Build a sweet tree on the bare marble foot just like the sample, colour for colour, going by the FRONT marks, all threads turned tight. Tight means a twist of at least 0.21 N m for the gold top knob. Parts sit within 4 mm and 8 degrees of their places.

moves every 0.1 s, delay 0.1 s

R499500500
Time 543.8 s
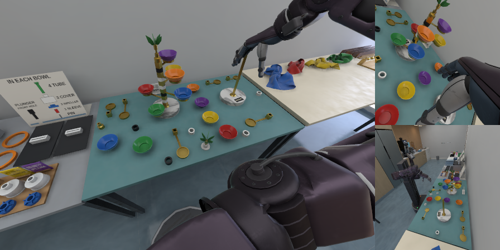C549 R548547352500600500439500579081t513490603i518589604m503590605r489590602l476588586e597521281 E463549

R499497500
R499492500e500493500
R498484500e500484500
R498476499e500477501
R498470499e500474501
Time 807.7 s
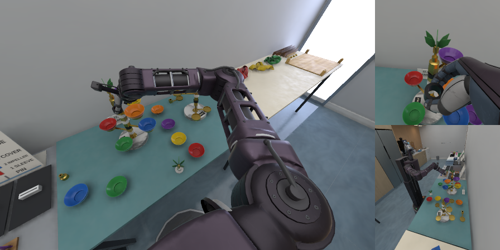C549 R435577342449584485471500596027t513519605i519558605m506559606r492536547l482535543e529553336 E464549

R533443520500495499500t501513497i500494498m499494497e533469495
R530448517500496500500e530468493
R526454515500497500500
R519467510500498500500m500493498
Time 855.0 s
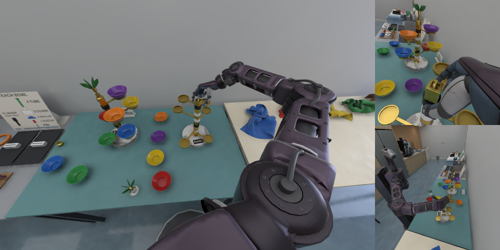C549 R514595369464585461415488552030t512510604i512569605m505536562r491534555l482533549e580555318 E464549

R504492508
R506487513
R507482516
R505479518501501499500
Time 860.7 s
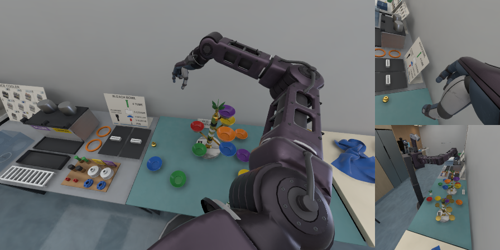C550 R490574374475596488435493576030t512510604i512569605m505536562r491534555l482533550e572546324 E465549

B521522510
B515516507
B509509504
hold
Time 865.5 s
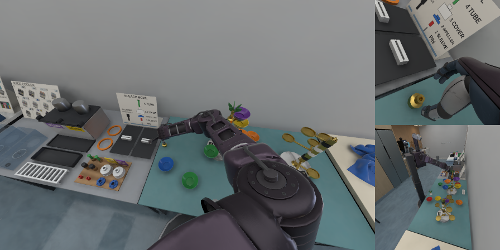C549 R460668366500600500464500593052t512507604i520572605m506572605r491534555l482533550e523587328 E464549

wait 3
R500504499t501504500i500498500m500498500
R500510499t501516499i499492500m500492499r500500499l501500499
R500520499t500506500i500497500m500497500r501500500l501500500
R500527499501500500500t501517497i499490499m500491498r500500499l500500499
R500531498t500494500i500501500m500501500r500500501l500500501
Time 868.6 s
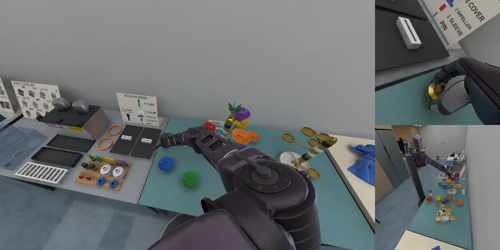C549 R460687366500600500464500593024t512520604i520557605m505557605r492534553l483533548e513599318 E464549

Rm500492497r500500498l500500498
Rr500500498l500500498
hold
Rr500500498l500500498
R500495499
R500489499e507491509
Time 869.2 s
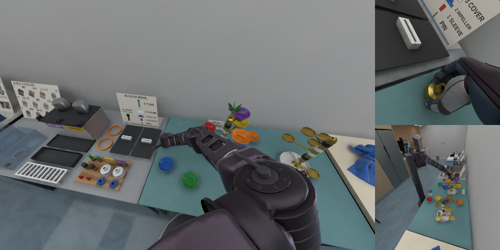C549 R460687366500600500464500593024t513520604i520556605m505557605r492534550l482533545e513599318 E464549

R500478500r500501499l500501499e514484516
R502469500500498500500e521478520
R506456501500493500500e531470524
R510446503500489500500e537462525
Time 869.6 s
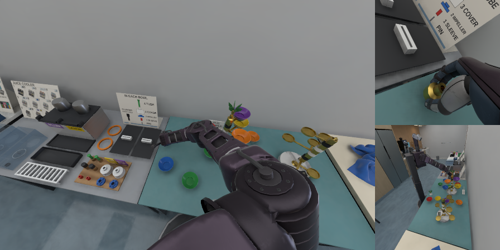C549 R460680367500600501464499593024t513520604i520556605m505557605r492535548l482534543e518594323 E464549

R514437505500483499500i498490497m500493498r499501499l500501499
R518433507499478499500
R521428508499474500500
R522427508499473500500e543442511
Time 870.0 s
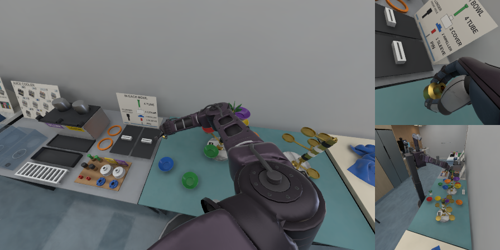C549 R465659369500600501447500585024t513520604i520556605m505557605r491535547l482535543e532579331 E464549

R522427508500473500500e537441506
R522427509500473500500
R522426510500473500500
R522426510499473500500
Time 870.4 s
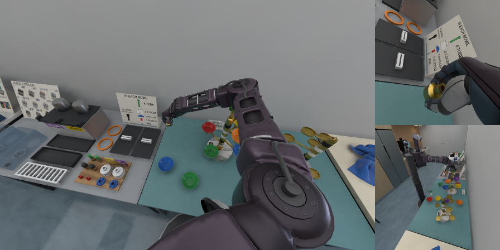C549 R473633372500600501421500562024t513520604i520556605m505557605r491536547l482535542e546558334 E464549

R521426509499472500500
R521426508499472501500
R521425508500472501500
R521427508500473500500
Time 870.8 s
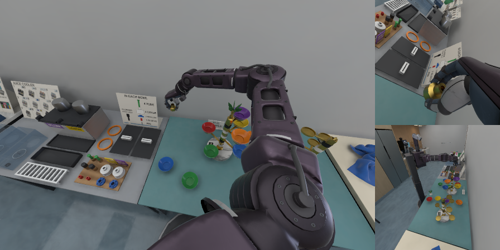C549 R481606376500600500405500532024t513520604i520556605m505557605r491536547l482535542e556548332 E464549

R519433508500475500500e492481501
R516442507500478500500
R512456505500484500500
R508470502500489500500
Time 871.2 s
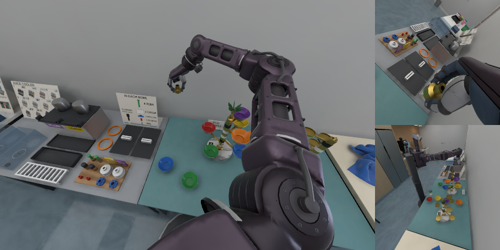C549 R489582379500600501400500500024t513520604i520556605m505557605r491536547l482535542e555542331 E464549

R504483501
R501492500500497500500
hold
hold
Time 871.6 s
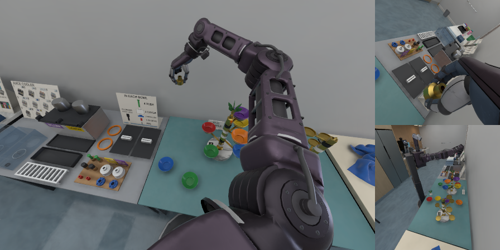C549 R491574380500600500400500490024t513520604i520556605m505557605r491536547l482535542e552540332 E464549

Rt503518495r500501500
R500499498 B499499498
B498495490
B495489478
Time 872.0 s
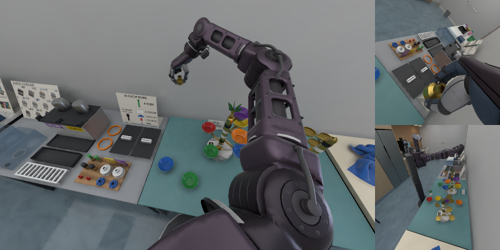C549 R491574380500600500401500490024t513520604i520556605m505557605r491536547l482535542e552540332 E464549

B492483466
B489478455
B487474445
B485470436
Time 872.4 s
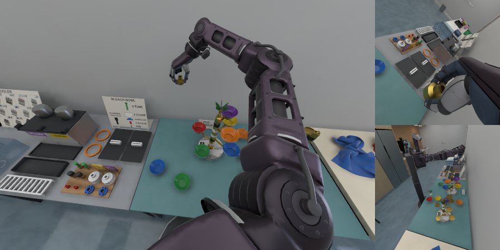C550 R492574380500600500401500490024t513520604i520556605m505557605r491536547l482535542e553540332 E465549

B483467429
B481464423
B480462420
B480461417
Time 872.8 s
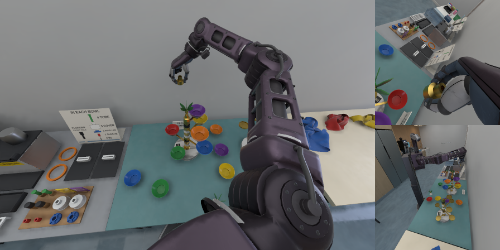C550 R492574380500600500401500490024t513520604i520556605m505557605r491536547l482535542e558540331 E465549

B479460416
B480461418
B481463422
B482466426
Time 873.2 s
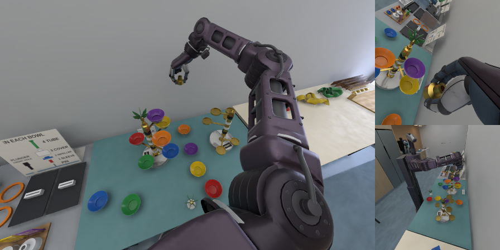C550 R491574380500600500401500490024t514520604i520556605m505557605r491536547l482535542e557540331 E464549

B484469434
B486472442
B488476450
B491482462
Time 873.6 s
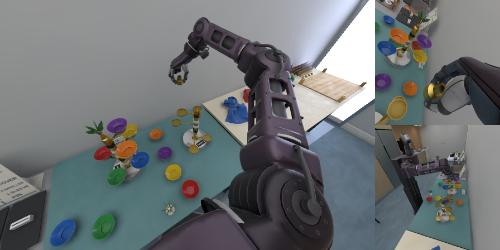C549 R491574380500600500401500490024t514520604i520556605m505557605r491536547l482535542e552540332 E464549

Rt501518495 B494487473
B497493486
hold
hold
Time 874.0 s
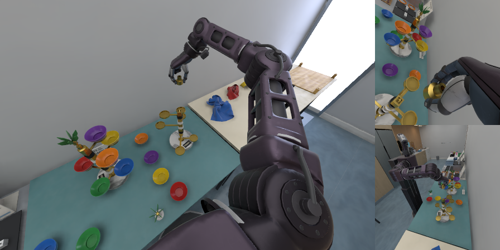C549 R491574380499600500401499490024t513520604i520556605m505557605r491536547l482535542e551540332 E464549

hold
hold
hold
hold
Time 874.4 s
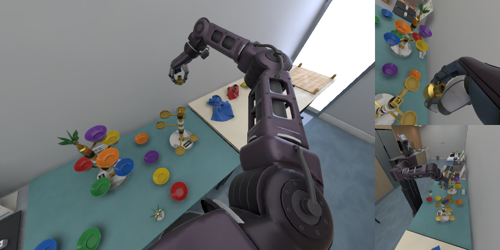C549 R491574380500600500401500490024t513520604i520556605m505557605r491536547l482535542e552540332 E465549

hold
hold
R499506498
R499514498
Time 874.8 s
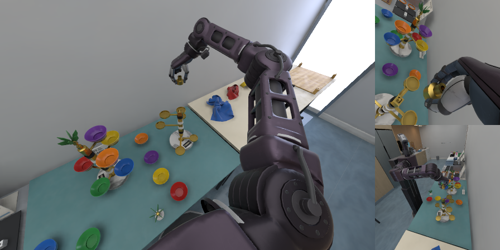C549 R491574380500600500401500490024t513520604i520556605m505557605r491536547l482535542e552540332 E464549

R498529498
R496540498
R495552498500499500500
R494558498e497523503
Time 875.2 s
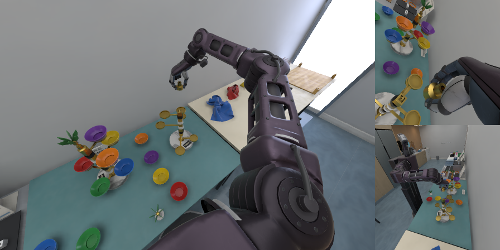C549 R491583380500600500401500490024t513520604i520556605m505557605r491536547l482535542e553544332 E464549

R495555498e496521502
R496546498e495517502
R498531498500500500500
R499519498
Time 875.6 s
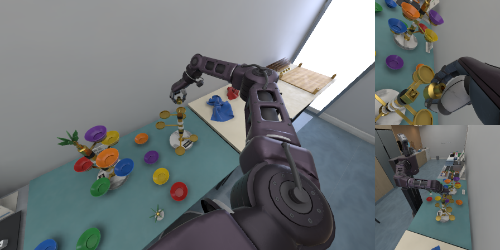C550 R489604380500600500401500489024t513520604i520556605m505557605r491536547l482535542e552552333 E464549

R500508498
hold
hold
hold
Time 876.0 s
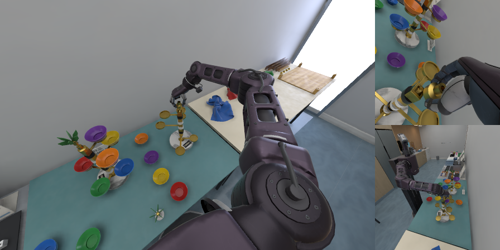C549 R489609380500600500401500489024t513520604i520556605m505557605r491536547l482535542e551554333 E464549

hold
R500499496
R500500494
R501500490
R501500488
R501500489
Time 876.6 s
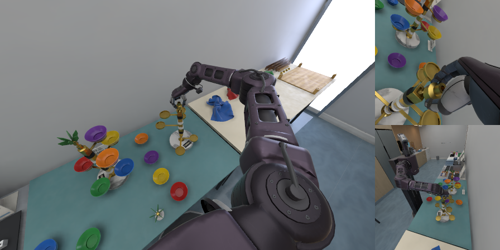C549 R489609378500600500401500489024t513520604i520556605m505557605r491536547l482535542e552554333 E464549

R501500491
hold
hold
hold
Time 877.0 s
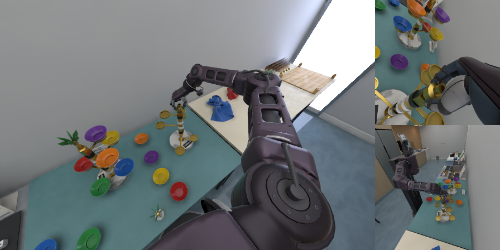C549 R489610376500600500401500489024t513520604i520556605m505557605r491536547l482535542e555554332 E464549

hold
R499501498501500501500
R499503498
R500505498
R500506499
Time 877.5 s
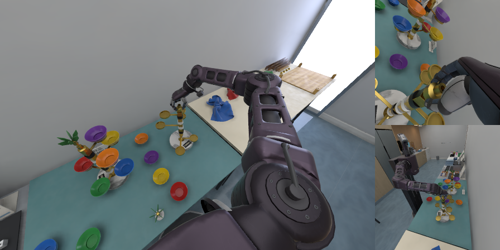C549 R489611375499600501401499489024t513520604i520556605m505557605r491536547l482535542e555555332 E464549

hold
hold
hold
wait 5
R499499499500509500500
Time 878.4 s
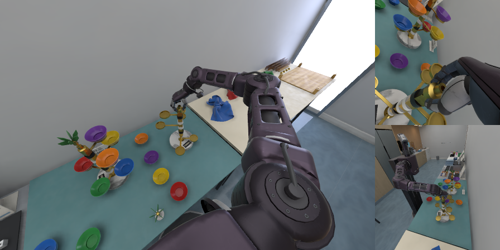C549 R489612376499600501401499489024t513520604i520556605m505557605r491536547l482535542e555555332 E464549

R500499499500519500500
R500499499500533500500t502516496i498492498m500495498
R500500499500542500500t502515496
R500499499500546500500
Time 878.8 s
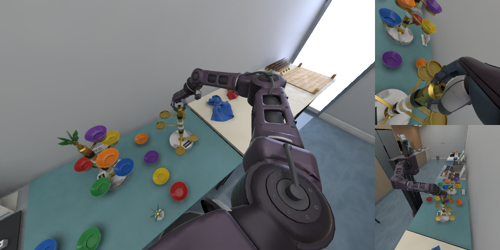C549 R489612376500600501400500510024t513520604i520556605m505557605r491536547l482535542e559554331 E464549

R500500498500544500500t502514496
R500500498500545500500
R500500498500548500500i499492498
R500499499501551500500t503513497
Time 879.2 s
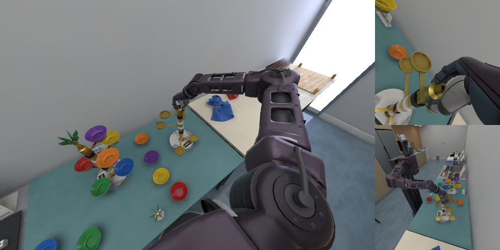C549 R489612376500600501422500562024t512520604i519557606m506558605r491536547l482535542e563550329 E464549

R500499499501552500500
R500499499501547500500
R500499499500538500500e479500508
R500499498500526500500
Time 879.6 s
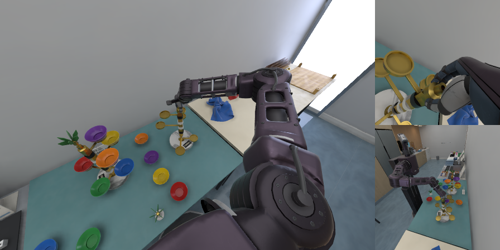C549 R489612376500600501473499596025t513520604i519557606m506558605r491536547l482535542e558551331 E464549

hold
hold
R501499498500501499500
hold
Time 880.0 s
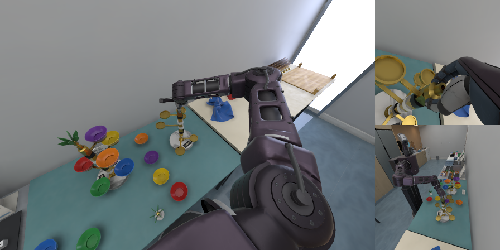C549 R490612376500600501496499600025t513520604i519557606m506558605r491536547l482535542e554551332 E464549

hold
Rt501510498i499493499m500496499
Rt500503500i500498500m500498500
Rt500499500i500501500m500501500
Rt500497500i500503500m500503500
Rt500495500i499505500m500505500
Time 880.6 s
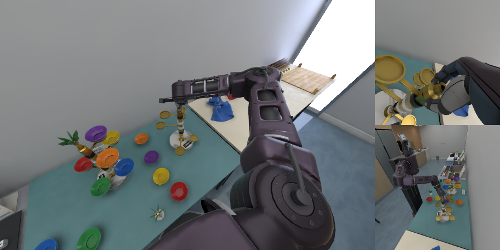C549 R490612376501600501496499600027t513519605i520558606m506559606r491536547l482535542e554550333 E464549

Rt500493500i500508499m500507500r500498502l500499503
Rt500496500i500505499m500505500r500499502
Rr500498505l501498505
Rr500500504l500499502
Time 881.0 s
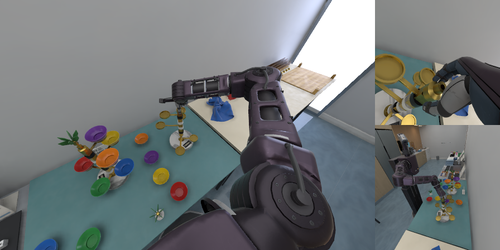C549 R490612376501600501496499600040t513513604i519566605m506565606r491535549l481534544e554551333 E464549

R499499499r500500502l500500501
R499499499499498500500r500500502l500500501
R499499500495491500500
R499499500489481499500
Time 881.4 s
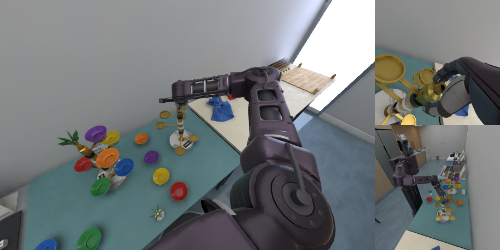C549 R490612376501600501496499600040t513513604i519566605m506566606r491534553l481533547e554551333 E464549

R498499501484467497500r500500502l501500501
R496498500483455495500l501500501
R496498499488446495500l501500501e498497500
R497499498495442497500l500500501e499500500
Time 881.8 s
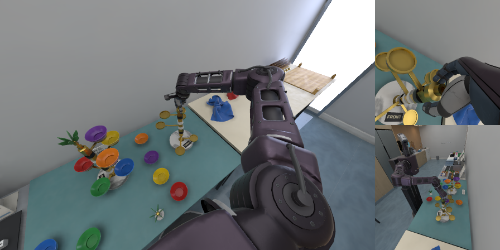C549 R489612376508598484461517590040t513513604i519566605m506566606r491534555l482533549e555550332 E464549

R498499497499440499500l500500501
R499499497500439500500
R500500496500439500500
R500500497500441501500
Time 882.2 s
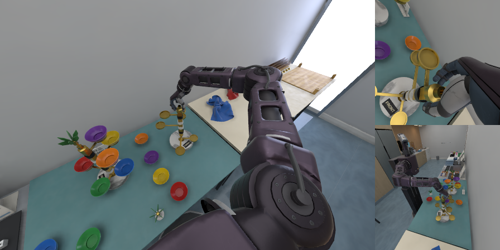C549 R489612375521597491411523539040t513513604i519566605m506566606r491534555l482533550e553551333 E464549

R499499497500451501500
R500499497500463500500
R500499497501478500500
hold
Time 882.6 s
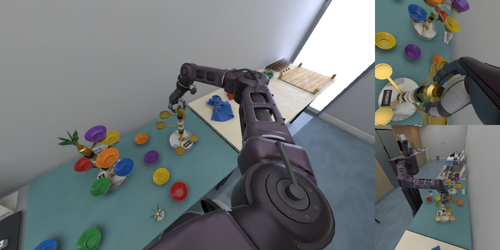C549 R489612375521598504405522477040t513513604i519566605m506566606r491534555l482533550e547555334 E464549

hold
hold
hold
Rt500505500i500495500m500494499
hold
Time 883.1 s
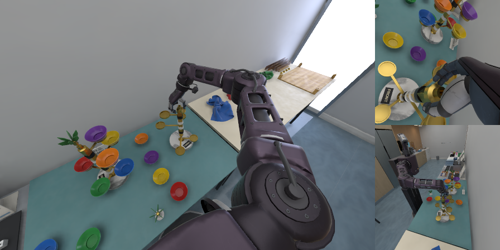C549 R489612375521598507407522470040t513513604i519566605m506566606r491534555l482533550e546555335 E464549

R500499499m500495500
Rt499499500i500496500m500496500
Rt499500500i500498500m500499500
Rt500505499m500498499
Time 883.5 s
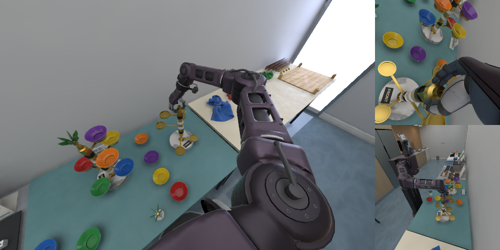C549 R489612375521598507407522470031t513517605i519560605m506560605r491534555l482533550e546555335 E464549

Rt501512498i500497499m499496499r500500498l500500498
Rt501515497i500495499m499494498l501500498
Rr500500498
Ri500495499m500493498r500500498l501501498
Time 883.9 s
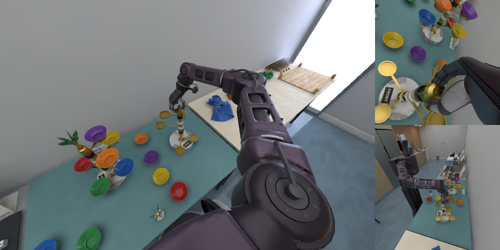C549 R489612375521598507407522470026t513520604i520558605m505558605r491534553l482533548e546555334 E464549

R499499498500506500500r500500498e503495500
R499499499500517499500i499496499r500500498l500500498
R499499500500532499500t501513497r500500498l500500498
R499499500500548499500
R499499501500558500500r500500498l500500498
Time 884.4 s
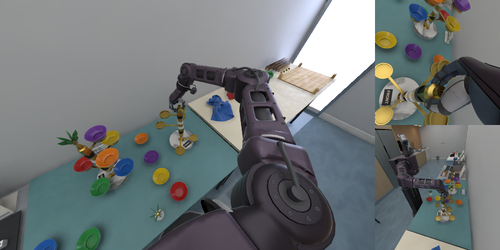C549 R489612375522597502403523488026t513519604i520557605m505558605r492534551l482533545e548553334 E464549

R500499501500563500500
R500499501500564500500r500501498l500501499e508487497
R501499500500565500500
R501499500501565500500
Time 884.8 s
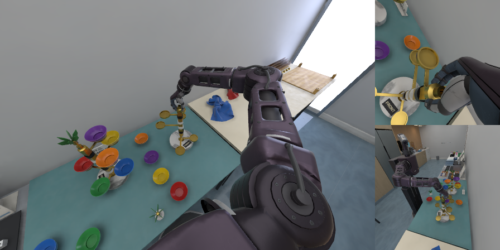C549 R489612375518597486422523558026t513520604i520557605m505558605r492534549l482534544e554550333 E464549

R501499500501565500500
R502499500501559500500r500501499l500501499
R501499499500548500500e484496504
R501499499500531500500
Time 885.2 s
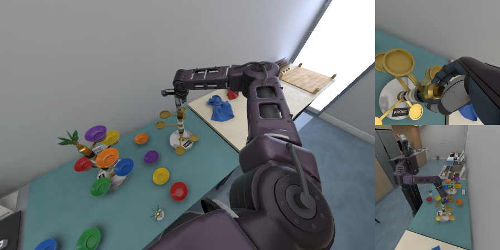C549 R489612376501598478496522597026t513520604i520558605m505559605r492536548l482535543e549547334 E464549

R501499499500516500500t500510498i500496500
hold
R500499498
Rm500494499
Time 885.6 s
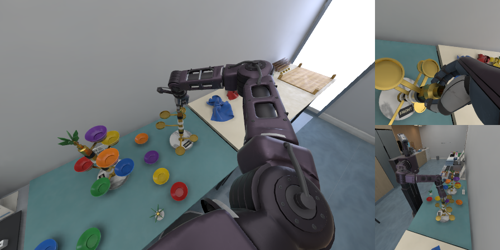C549 R489612376496598479516522596026t513520604i520557605m505558605r492536547l482535542e548547334 E464549

Rt500508498i499498499m500496499
Rt500503500i500499500m500498500
Rt500499500i500501500m500501500
Rt500497500i500503500m500503500
Rt500495500i500505500m500505500
Rt500494500i500508500m500506500r500500501l500499503
Rt500496500i500505500m500504500r500498505l500499502
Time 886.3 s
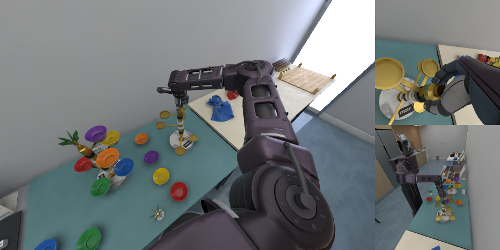C549 R489612376496598478515522596035t513515605i520562605m505563605r492536547l482535543e547547334 E464549

Rl500499504
Rr500499502l501498503
Rr500500502l501498503
R500499499500498500500l501499502
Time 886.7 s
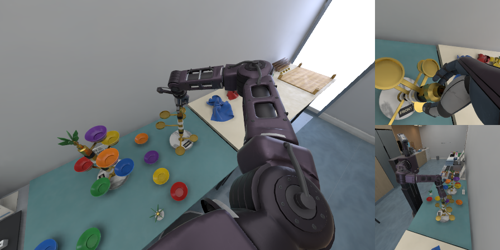C549 R489612376496598478515522596041t513513605i520566605m505566605r492534552l482533547e547547334 E464549

R499499499500489500500
R499499499500476500500r500500502l500500501
R498499498500459500500l500500501
R498499497500446500500r500500502l500500501e517501495
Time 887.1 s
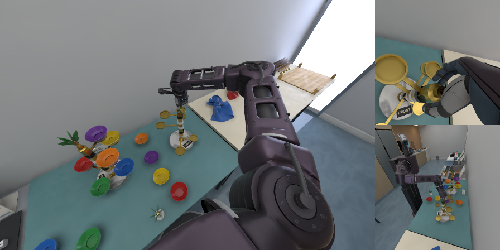C549 R489612376501597478497522597041t513512605i520566605m505566605r492534554l482533549e549547334 E464549

R498499497500439500500l500500501
R498499497500437500500
R498499497500437500500
R499500497500435501500
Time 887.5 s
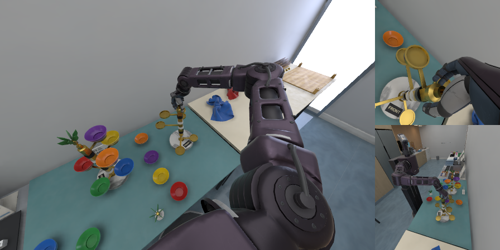C549 R489612375517597484430523568041t513512605i520566605m505566605r492534556l482533550e553548333 E464549

R499500497500436501500
R500500497500437501500e482510505
R499499497501447500500
R500499497501459500500
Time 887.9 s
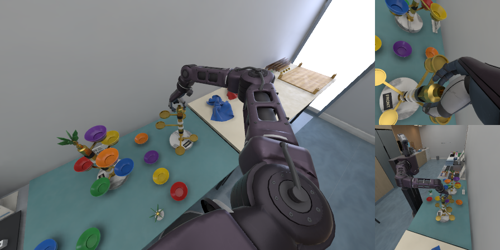C549 R489612375522597500403522496041t513512605i520566605m505566605r492534556l482533550e550553334 E464549

R500499497500477500500
R500499498
R500499499500498500500
hold
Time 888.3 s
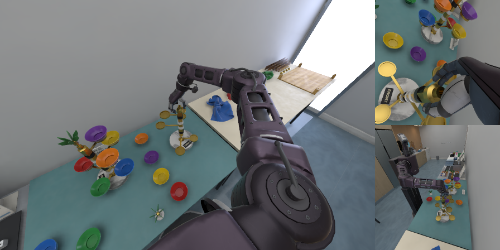C549 R489612375521598506407522469041t513512605i520566605m505566605r492534556l482533550e545554335 E464549

hold
Rt500505500i500495500m500495500
hold
Rt500505500i500495500m500495500
Rt500505500i500495500m500495500
Rt500503500i500499500m500499500
